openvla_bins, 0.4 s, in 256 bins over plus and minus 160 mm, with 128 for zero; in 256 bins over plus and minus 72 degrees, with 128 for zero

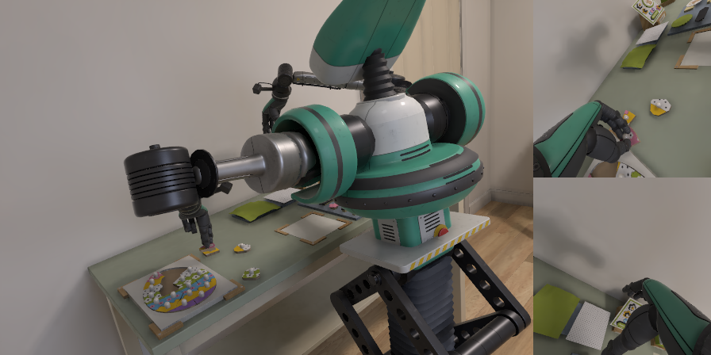R 28 -162 1344, 17 94 28, -50 -17 85, 96, tips 15 -12 123, 21 106 124, 4 106 125, -13 107 122, -28 104 102. L -166 178 1033, 17 94 28, 15 26 -95, 5, tips 15 -36 124, 24 -56 125, 6 -56 125, -10 -41 61, -22 -40 55. Base. Camera 1354, -17 -94 -28

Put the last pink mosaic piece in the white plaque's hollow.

128 128 128 128 128 128 255 128 128 128 128 128 128 128 128 128 128 128 128 128 128 128 82 139 117 117 66 110 0 128 128 128 128 128 128 128 128 128 128 128 128 128 128 128 128 128 128
